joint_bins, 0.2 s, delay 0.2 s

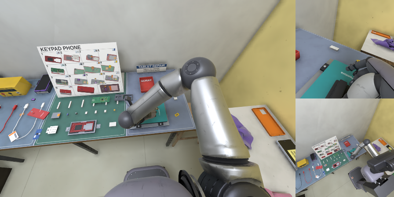R joints 107 6 49 116 72 95 32, 433 -46 883, 58 0 -82, 0 -100 0, 61, tips 13 -11 103, 13 89 104, 5 37 63, -8 34 55. Torso joints 779. Base. Camera 122 -8 1441, 57 -6 -82, -11 -99 0

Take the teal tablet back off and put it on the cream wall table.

122 124 125 124 125 127 131 192 128 128 128 128 128 128 128 128 128 128 128 128 128 128 128 128
